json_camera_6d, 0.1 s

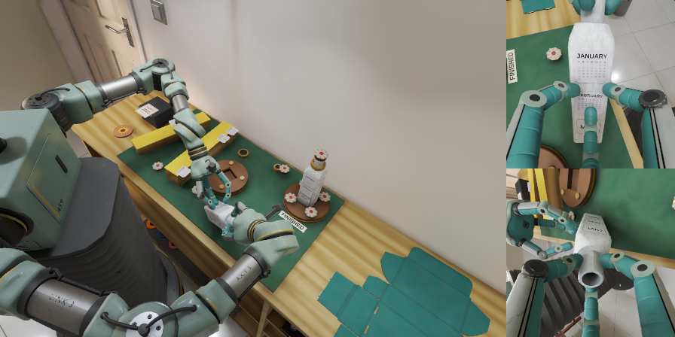R -51 150 803, -42 1 91, 5 100 1, 23, tips 0 -19 146, 17 11 146, -17 11 146. L -112 105 899, 34 93 14, -52 31 -79, 33, tips 0 26 146, 21 -12 146, -21 -12 146. Base. Camera 898, 4 -66 -75
{"right": {"position": [-0.051, 0.150, 0.803], "rotation": [0.906, -0.055, 0.420, 0.055, 0.998, 0.013], "gripper": 0.023, "thumb": [0.000, -0.019, 0.146], "index": [0.017, 0.011, 0.146], "middle": [-0.017, 0.011, 0.146]}, "left": {"position": [-0.112, 0.105, 0.899], "rotation": [0.779, -0.200, -0.594, -0.524, 0.311, -0.793], "gripper": 0.033, "thumb": [0.000, 0.026, 0.146], "index": [0.021, -0.012, 0.146], "middle": [-0.021, -0.012, 0.146]}, "base": [0.000, 0.000, 0.000]}

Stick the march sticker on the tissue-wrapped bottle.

{"right": {"position": [-0.051, 0.150, 0.803], "rotation": [0.905, -0.056, 0.421, 0.056, 0.998, 0.012], "gripper": 0.008, "thumb": [0.001, -0.006, 0.140], "index": [-0.001, 0.000, 0.136], "middle": [0.004, 0.001, 0.135]}, "left": {"position": [-0.121, 0.086, 0.902], "rotation": [0.775, -0.254, -0.578, -0.515, 0.275, -0.812], "gripper": 0.032, "thumb": [0.000, 0.024, 0.147], "index": [0.021, -0.012, 0.146], "middle": [-0.021, -0.012, 0.147]}, "base": [0.000, 0.000, 0.000]}
